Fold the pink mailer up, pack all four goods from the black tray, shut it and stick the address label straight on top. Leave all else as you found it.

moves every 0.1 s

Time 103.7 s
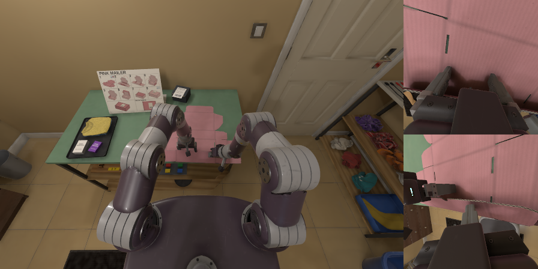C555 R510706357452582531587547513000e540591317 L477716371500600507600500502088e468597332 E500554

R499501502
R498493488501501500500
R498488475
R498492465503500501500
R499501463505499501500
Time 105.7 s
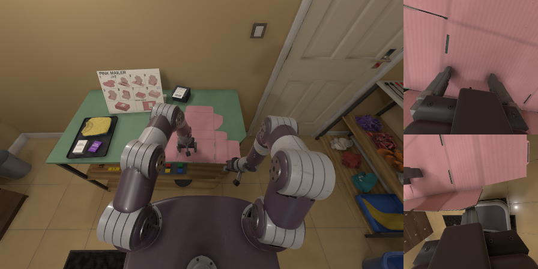C555 R533711339459589522590543496000e554592313 L477716371500600508600500502088e469597332 E500554

R510489528489494500500
R503489529489494500500
R493489528490495500500
R486490526491496500500
R477492523495498500500
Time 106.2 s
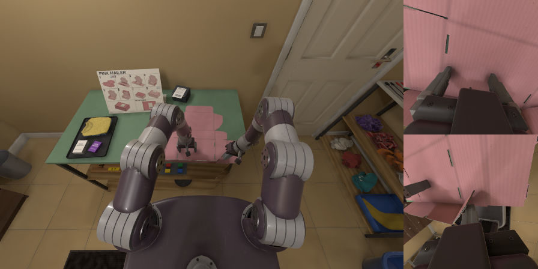C555 R531705354458591502591542497000e554586327 L477716370500600507600500502088e468597331 E500554

R472496520
R469500514
R469504507
R470507501
R472508496500500500500
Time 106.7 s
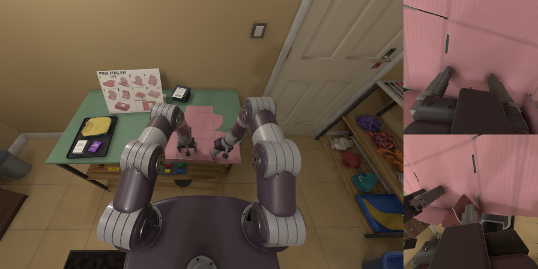C555 R516706359458591501591542497000e542588330 L477716371500600507600500502088e468597332 E500554

R476508491
R479507486
R483507483
R486507483
R492505489
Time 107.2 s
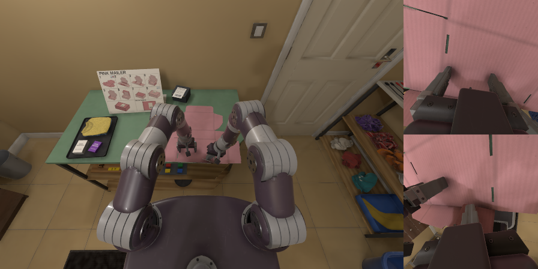C555 R506710354458591501591542496000e535590328 L477716371500600507600500502088e468597332 E500554

R497500495
R504489501
R510479504
R512474506
R513474506
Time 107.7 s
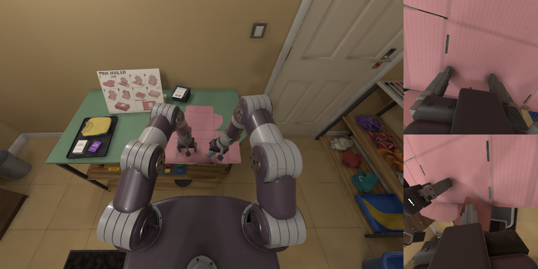C555 R510702356458591502591542497000e537584327 L477716371500600507600500502088e468597332 E500554

R516476504
R519478503
R521479502
R520481502
R512488501
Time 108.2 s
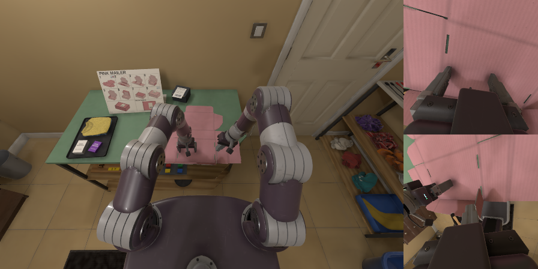C555 R521689358458591502591542496000e545574324 L477716371500600507600500502088e468597332 E500554

R504496500500500500500
hold
hold
hold
hold
R499502498
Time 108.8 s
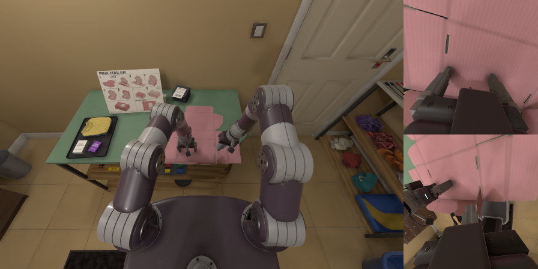C555 R521688359458591501591542496000e546573324 L477716371500600507600500502088e468597332 E500554

R498502498
hold
hold
hold
R515503515506503505540 L497501494499505501500
R530504531511505511540 L497494494499510501500
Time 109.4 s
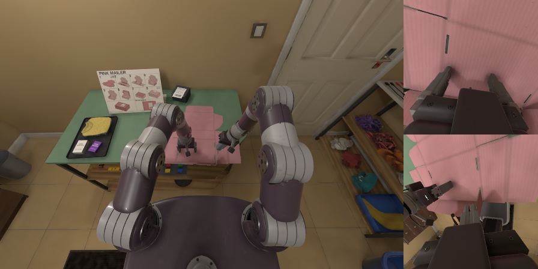C555 R524689361456590505590544496018e548574324 L477716370500600506600500499088e469596331 E500554

R539504537514506513526 L499493497499515500500
R539504537514506513500 L500495498499518500500
R535508536513506512500 L499498497500520501500
R529516534511505509500 L499499498500520501500
R518529531507504505500 L499500498499520500500
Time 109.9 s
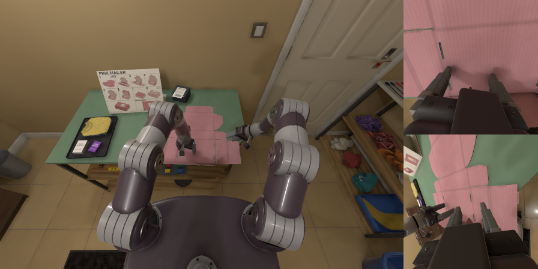C555 R542693381439575527578563500044e567590327 L476713369501600505594501467088e468594331 E500554

R508536526504502502500 L499500498499519500500
R502526515 L498500498499519501500
L499500498499519501500
L499500497499519500500
R499500497 L499500497499519500500
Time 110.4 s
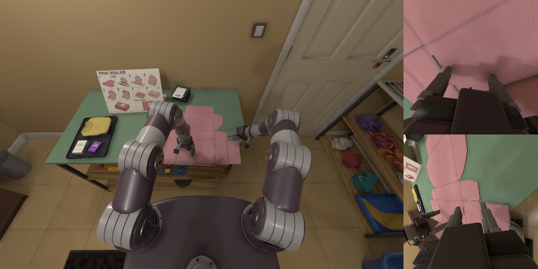C555 R544703388438573530576565501044e568603330 L476713368501600503576501436088e467594331 E500554

L498500498499519500500
L499500498500520500500
L499500498500520500500
L499500498499519501500
L498501498499519501500
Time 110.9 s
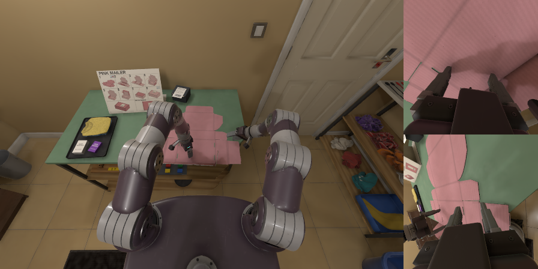C555 R544703388438573530577564501044e568603330 L475713368501600501549500413088e467594331 E500554

L499501498499520500500
L499500498499519500500
L499500498500519500500
L499500498500519501500
L499501498499519501500
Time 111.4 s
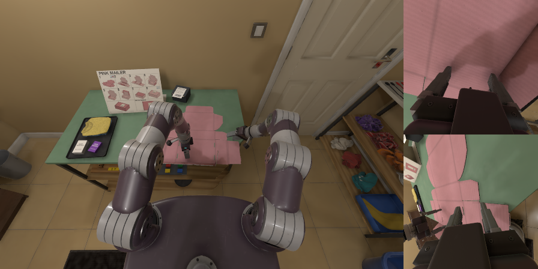C555 R544703388439573530577564501044e568603330 L475713368500600499514499401088e467595331 E500554

L498503498499515500500
L498506498500511500500
L499505498500506500500
hold
L499500498
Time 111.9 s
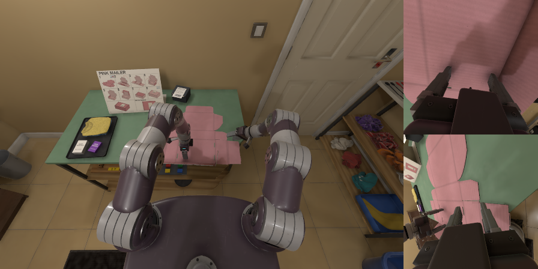C555 R544703388438573530577564501044e568603330 L475715368499600498496498400088e467596331 E500554

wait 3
R499499498
hold
hold
R499499497
hold
hold
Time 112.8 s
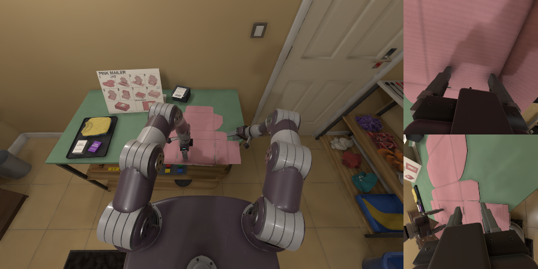C555 R544703388439573531577564501044e568603330 L475715368499600498497498400088e467596331 E500554

L499503499501500500500
R499500498 L499506500
L499508500501501500500
L500508500
L500509499500500500500
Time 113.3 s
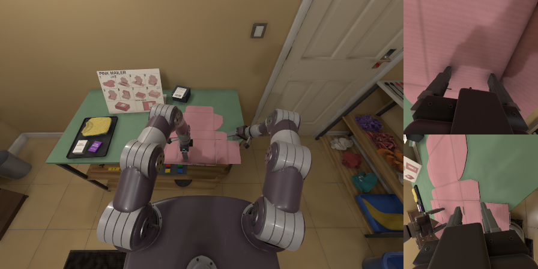C555 R544703389438573531577564501044e569603331 L475716369500600500496500400087e467598332 E500554

L500507499
hold
hold
L501506495
L503506489499499500500
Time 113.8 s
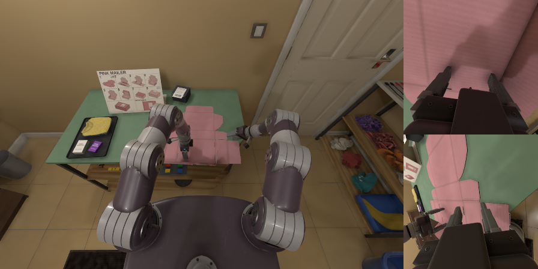C555 R544703389438573531577564501044e569603331 L475716370500600501496501400087e467598332 E500554

L505506483
L506506481499499500500
L505506480498498500500
L504506481
L504506480498499501500
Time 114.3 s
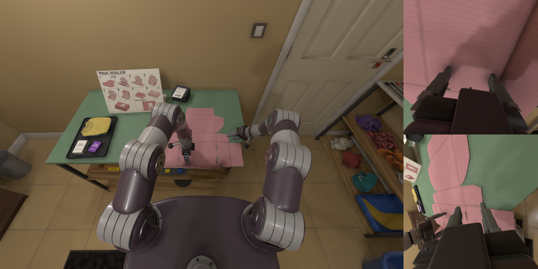C555 R544703389438573531577564501044e568603330 L478716362500600501499501400088e470595330 E500554

L505507480498498501500
L505507481
L504507480498499500500
L503507483498499500500
hold
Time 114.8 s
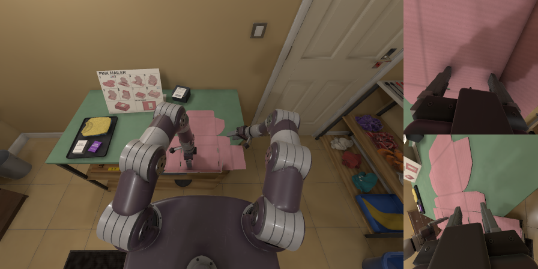C555 R544703389438573531577564501044e568603330 L481716356500600501502501400088e473593328 E500554

hold
hold
L498506493500500501500
L498506493502500501500
L498506494504500500500
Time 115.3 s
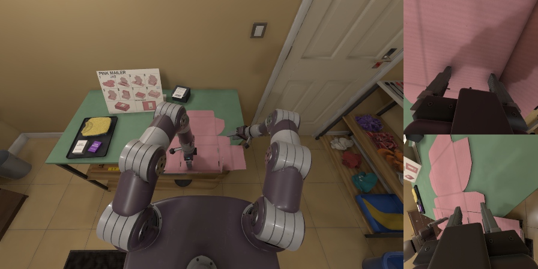C555 R544703389438573530577564501044e568603330 L481716355500600504502504400088e473593328 E500554

L498507493505500500500
L498507492505500500500
L498507491505500500500
L498507491506500501500
L498507492507500501500
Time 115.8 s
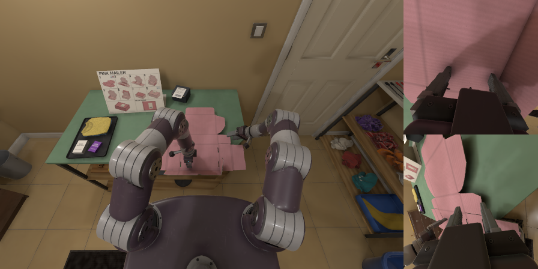C555 R544703389438573531576564501044e568603330 L481716355500599515502515401088e472593322 E500554

L498508492505500500500
hold
hold
hold
hold
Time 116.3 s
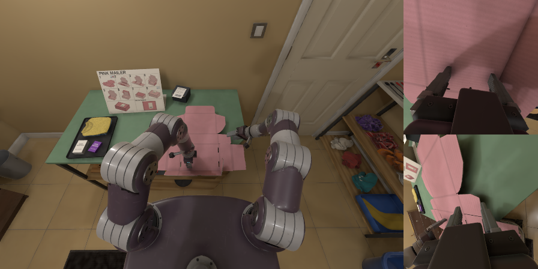C555 R544703389438573530577564501044e568603330 L481716355500598518502518402088e472594317 E500554

R497511499
R496522500500501500500
R493521499
R491513498
R489506497500500500500
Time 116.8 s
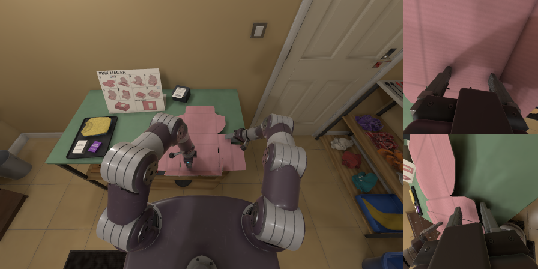C555 R542711389439573531576565500044e567610331 L481716355500598518502518402088e471594317 E500554

R488501498 L498508493
R490498500 L498507494501501501500
R493495502499500500500 L498506494
R494490501499499500500 L498506495499500500500
R493486499499498500500 L498507495497500500500
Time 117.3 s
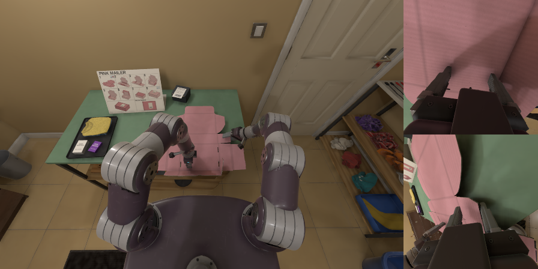C555 R538708391438573529577564500045e564609332 L481716355500599517502517401088e472594317 E500554

R492483498498498500500 L498507495496500501500
R490481498498498499500 L498507495497501501500
R486480498498498497500 L498507495497500500500
R482481497498498496500 L498506496497500500500
R479485497497498496500 L498506497497500501500
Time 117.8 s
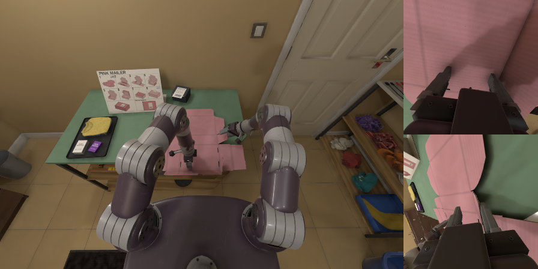C555 R531698390441577524580561500045e559598332 L481716354500600509502509400088e473592326 E500554

R476489498497498496500 L498506498497500501500
R473494498497498495500 L498506499498500501500
R470498497497497495500 L498506500498500501500
R469503497497497494500 L498506500498500500500
R469509498497498494500 L498506499499500500500
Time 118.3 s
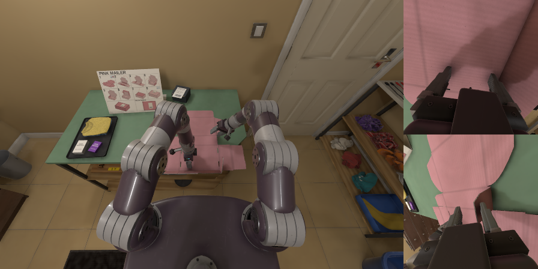C555 R517697391448584517585552500044e548594333 L481716355500600503502503400088e474592329 E500554

R470514498497498495500 L498506499499500501500
R473518497497498495500
R478520497499499495500
R483520497500500496500
R488519497500500497500
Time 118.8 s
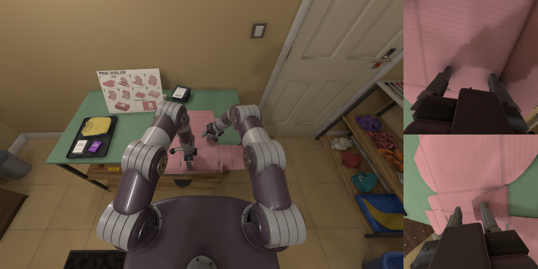C555 R505707391456589513589545500044e537601335 L481716355500600501502501400088e474593329 E500554

R492515497501500497500
R496509497
R500500497
R507481498500501503500
R515463498500501506500 L498504499
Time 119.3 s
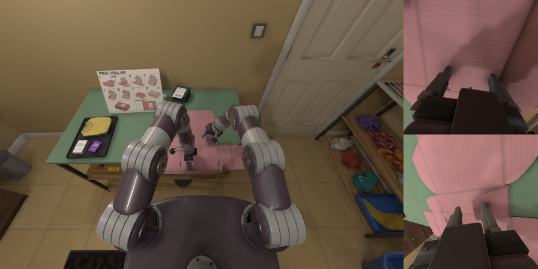C555 R506705390456589514589545500044e536602334 L481716355500600501502501400088e474593329 E500554

R525455498502501508500 L498494499
R529458498503501508500 L498484499
R520473498 L500486499
R507489497 L500494498
L499500498500500500500
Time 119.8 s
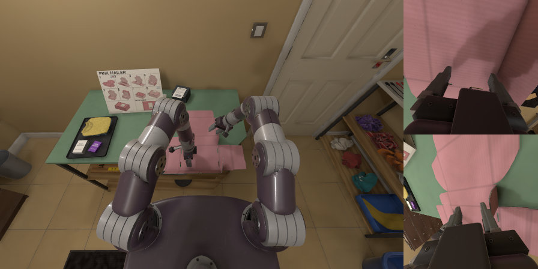C555 R516690390449584517586552500044e545588331 L481711354499600502502502400088e473588328 E500554

hold
hold
hold
hold
R500500496
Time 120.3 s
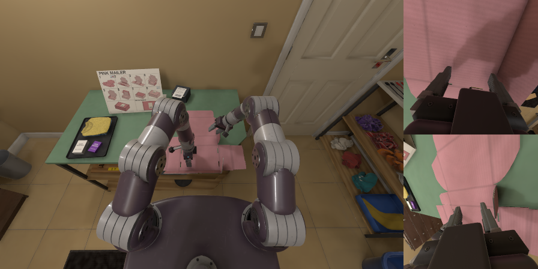C555 R515690390449584516586552500044e545589331 L481712354500600502502502400088e473588327 E500554

hold
R500500497
hold
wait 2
R498500492502493498540 L497477501500500500460
R497500487503486496540 L494456502499500500460
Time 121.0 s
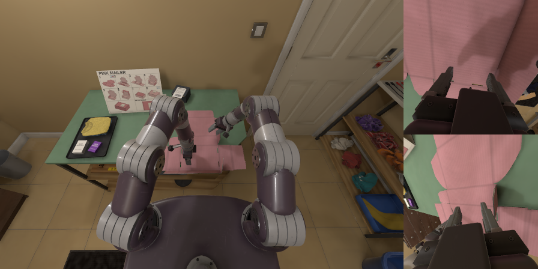C555 R515691388450585514586550507062e545588330 L480705355500600502501502400064e473585326 E500554

R497499484504482494540 L490453499499497499460
R497500484504482494511 L487465494499494498460
R497500485504482494500 L487478492499488497460
R497500485503483494500 L489488491499483496500
R498500485503483494500 L489494490499481495500
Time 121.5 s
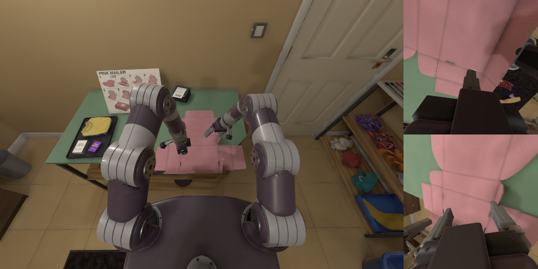C555 R514690382456590505584539538088e542585330 L474691352505600501521500402000e466570321 E500554

R498500485503482494500e492505507 L487497488499481495500e490505504
R497499485503482494500 L486498486499481495500e484503502
R497500485504483494500 L486498485500481495500e483503501
R498500485504483494500 L486498484500481495500e483503501
R498499486503482494500 L487498484499481495500
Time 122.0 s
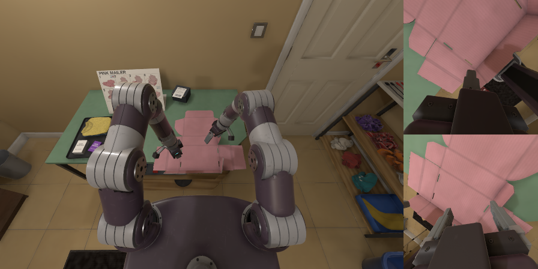C555 R513690375467594498571526566088e538581329 L467689346513599503553496416000e457567318 E500554

R498499486503483494500 L487499485499481494500
R498500486503483494500 L487499485500481494500
R499500486503483494500 L487499485500481495500
R499499486503482494500 L487499485500481495500
R498499486503482494500 L488500485500481495500
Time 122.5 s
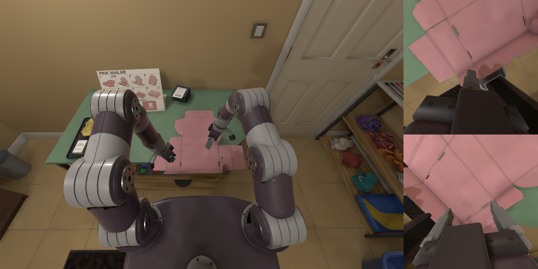C555 R513689369479598495548515586088e533578326 L459688340521597509578489439000e449566310 E500554

R498499487504483494500 L488500485500481495500
R499500487504483494500 L490502485499482495500
R499500488503483494500 L492505484499482494500
R499502488503483493500 L495509482499482492500
R500502489504483493500 L497512480499483491500
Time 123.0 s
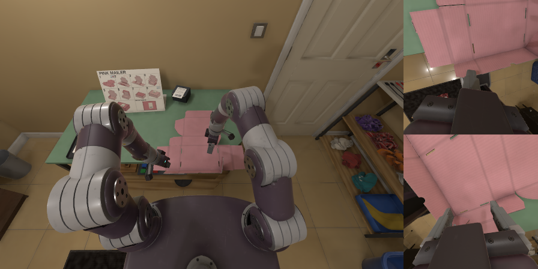C555 R512690363492600497520504598088e528575323 L455690333529594516592477469000e442568301 E500554

R500503490504482494500 L500515479498483491500
R500506491503483494500 L502518479498483490500
R500517489502489496500 L502519480498483490500e486524508
R499529487501494498500e496518509 L501519483499484491500e487524508
R499540488 L501523487499488494500
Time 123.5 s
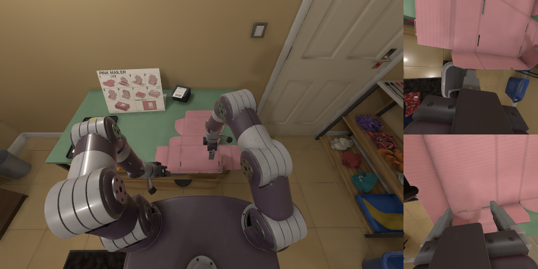C555 R511698358499600500498500600088e523577323 L455700324539589524592460497000e435579298 E500554

R500545492 L501527492500493496500
R501542494 L501531497
R501532496 L501530502
R500517498 L501519501
L501507499500500501500
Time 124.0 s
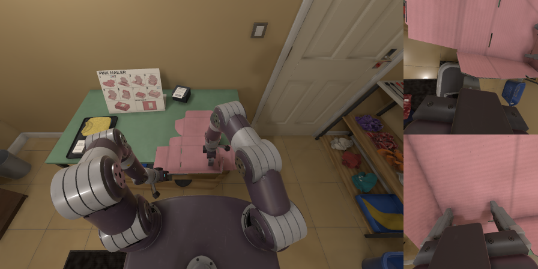C555 R511714356500600500498500600088e521592327 L455713324541588525591458501000e433593300 E500554

R501500498
R501500498
R501501499
R500505499
R500509499500501499500
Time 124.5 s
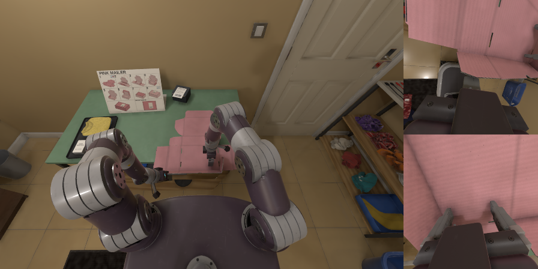C555 R511716357500600500499500600088e521593328 L455713325540588525591458501000e433593301 E500554

R500509499
R500508498 L500500498
R501509498
R501508498
R501507498
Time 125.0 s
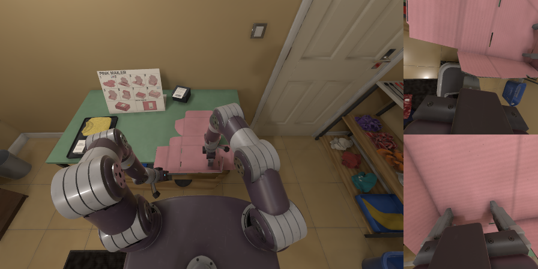C555 R511717358500600501499499600088e520595329 L455713325540588525591458501000e433593302 E500554

R501506498
hold
hold
L494495508496502500500
L488489519492504500500
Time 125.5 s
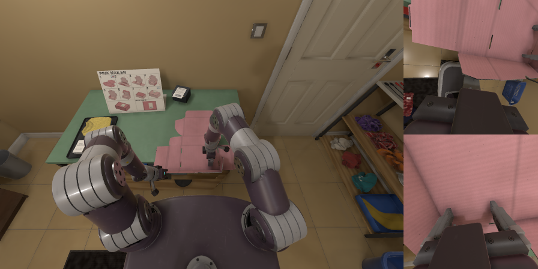C555 R511717358500600501499499600088e520595329 L453711328541589521591458501000e432592303 E500554

L490486526489505500500
L498486527489506500500
R501505498 L507486527490505500500
L515487526491504500500
L523491522
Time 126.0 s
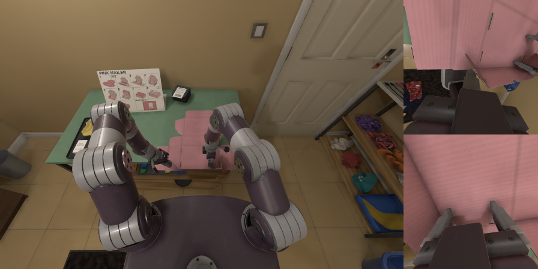C555 R511717357500600501500499600088e520594328 L455704342542591501591458501000e434584320 E500554

L529495519499501500500
L531499513
R501506498 L531503507
L529506501
L527509496
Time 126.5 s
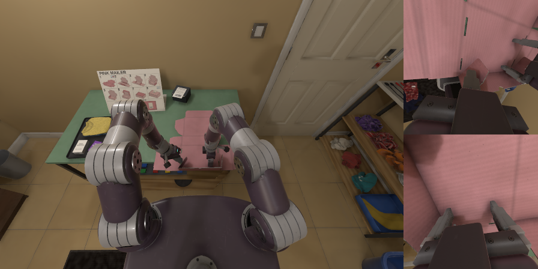C555 R511717357500600501500499600088e520594328 L471705347541591500591459501000e446585324 E500554

L524509490
L521508486
L517508484e513511505
L513508485
L507506489
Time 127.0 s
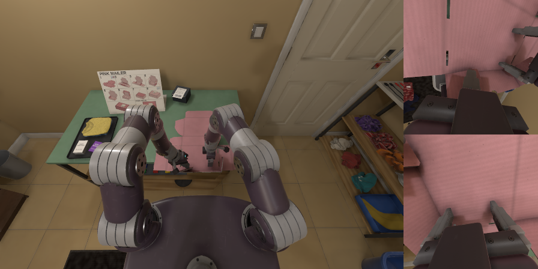C555 R511718357500600501500499600088e520595329 L480710341542591500591458500000e454589323 E500554

L502501495
L496489501
L491478504
L488473505
L488473504
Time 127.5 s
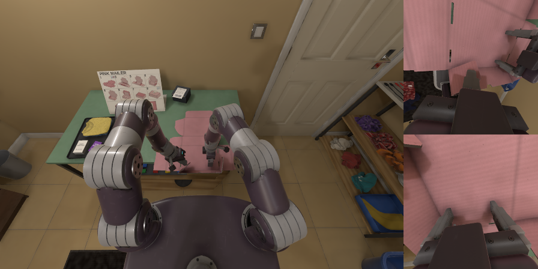C555 R511718357500600501500499600088e520595329 L476700343542591501591458500000e451582321 E500554

L485475505
L481477504
L479479503
L480480503
L487488502
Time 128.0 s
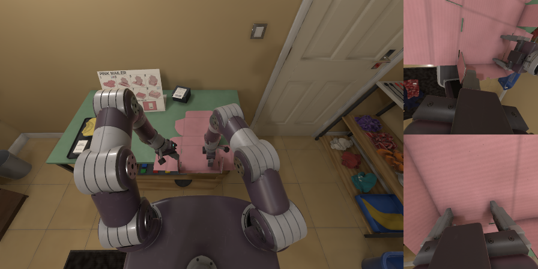C555 R511718357500600501500499600088e520595329 L466689345542591501591458500000e444571318 E500554

hold
hold
hold
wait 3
L502501499
hold
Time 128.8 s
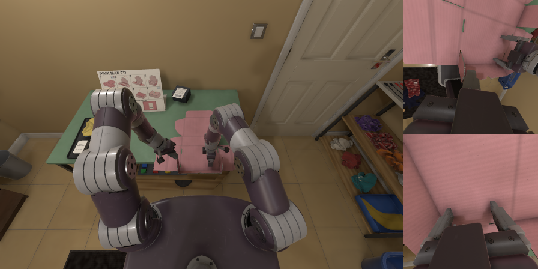C555 R511717357500600501500499600088e520595329 L465688346542591501591458501000e443570318 E500554

hold
hold
L491503516504497496540
L481505535508494492540
L475506543510493490529
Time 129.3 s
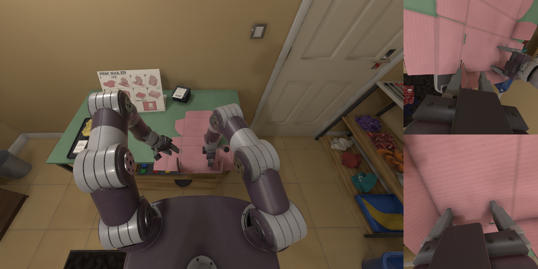C555 R511717357500600501500499600088e520595329 L460689355548587509587451502044e439574319 E500554

L474506543511493490500
L475506542512493490500
L476507542512493490500
L480512540509494492500
L485519537507495495500
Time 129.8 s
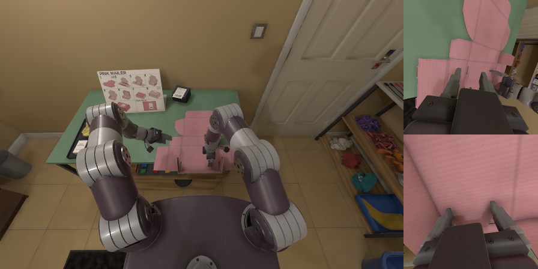C555 R511717357500600501499499600088e520595328 L449692376560576527578438501044e426589323 E500554

L492528533504497497500
L497533529
L500523516
hold
L501500499
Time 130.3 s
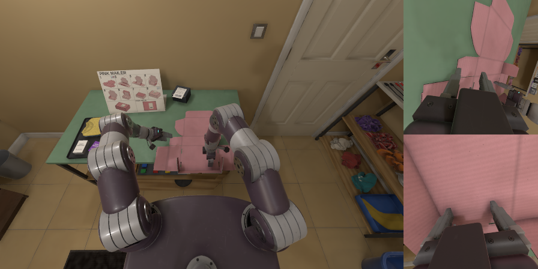C555 R511718357500600501499499600088e520595328 L446704388561573531576435501044e425605328 E500554

hold
L501501499
hold
R501505498501500500500
R501505498503500500500
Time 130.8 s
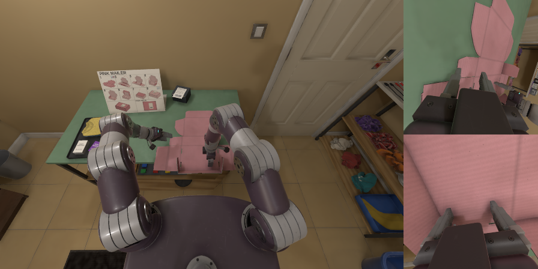C555 R511717357500600502499498600088e520595328 L446704388561573531577436501044e425605328 E500554

R501505498505500500500
R501505498506499500500
R501506496507499500500
R502506495507500500500
R502507494507500500500
